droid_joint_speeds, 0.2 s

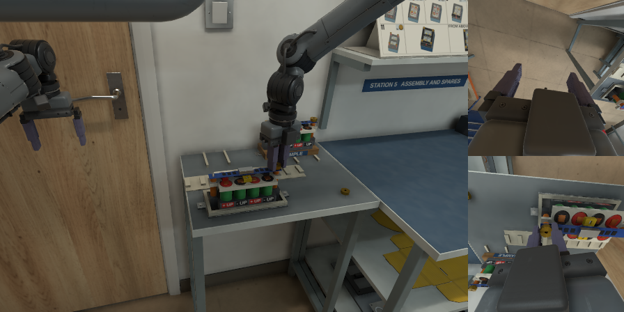R joints 51 77 -99 115 -49 -25 -73, 263 -395 114, 0 0 -100, -20 98 0, 24. L joints 1 -2 -13 106 -5 -107 18, 418 146 174, 0 0 -100, 0 -100 0, 94. Torso joints 582. Base. Camera -325 -77 507, 83 -27 -49, -30 -95 2

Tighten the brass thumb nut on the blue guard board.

[0.00, 0.00, 0.00, 0.00, 0.00, 0.00, 0.00, 1.00, 0.00, 0.00, 0.00, 0.00, 0.00, 0.00, 0.00, 0.00, 0.000, 0.000, 0.000, 0.00]
